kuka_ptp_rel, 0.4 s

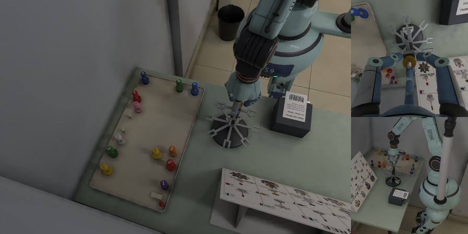R joints 14 14 126 2 36 -69, 362 -93 995, -1 0 -100, 60 80 0, 35, tips 0 -25 147, 22 13 147, -22 13 147. Torso joints 313. Base. Camera 775 -110 1677, -41 -20 -89, -32 94 -7

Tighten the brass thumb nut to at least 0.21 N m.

PTP_REL {A1 0.20, A2 -0.09, A3 0.13, A4 0.50, A5 -0.22, A6 -47.15}
GRIP(34.7)
